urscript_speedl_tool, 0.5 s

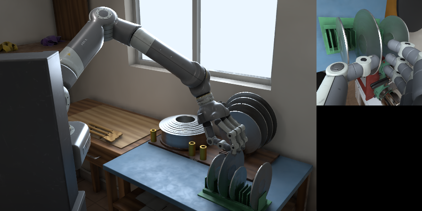R 218 531 1007, 36 88 -32, 66 -48 -58, 13, tips 0 8 164, 30 44 178, 0 44 178, -30 44 178. Base. Camera 721, -1 34 94, 100 4 0

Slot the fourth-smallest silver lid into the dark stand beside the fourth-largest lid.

speedl(in_tool([-0.001, -0.001, 0.023, 0.00, 0.00, 0.00]), a=5)
rq_move(233)
set_thumb([0.000, 0.000, 0.000])
set_index([0.000, 0.000, 0.000])
set_middle([0.000, 0.000, 0.000])
set_ring([0.000, 0.000, 0.000])
set_base([0.000, 0.000, 0.000])
